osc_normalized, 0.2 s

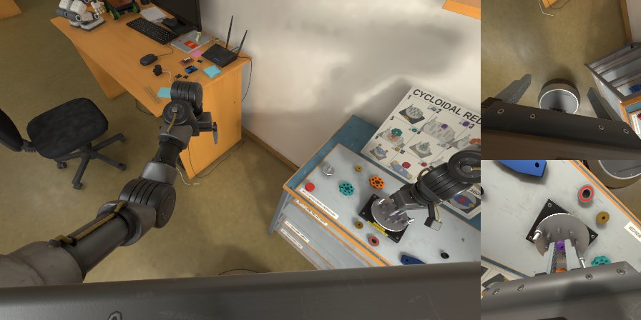R 350 -523 79, 0 0 -100, -1 100 0, 17. L 621 121 148, 0 0 -100, 0 -100 0, 110. Base. Camera 121 -4 768, 55 -3 -83, -5 -100 0

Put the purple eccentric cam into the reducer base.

[0.000, 0.000, -0.010, 0.000, 0.000, 0.000, 0.99, 0.000, 0.000, 0.000, 0.000, 0.000, 0.000, -1.00, 0.000, 0.000, 0.000]
